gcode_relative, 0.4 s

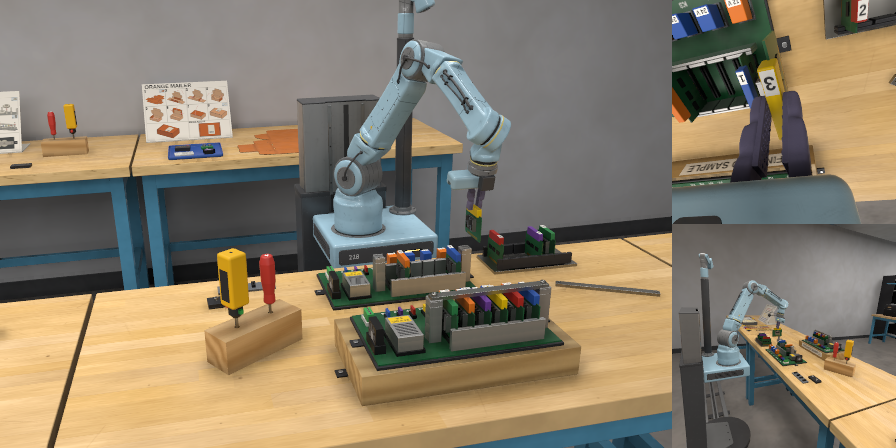R 503 174 195, -21 0 -98, 3 100 0, 11. Base. Camera 1901 -507 686, -92 22 -33, 24 97 -2

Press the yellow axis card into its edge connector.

G91 G1 X16.1 Y-89.0 Z-4.7 A-0.1 B-0.4 C0.5 S0.0
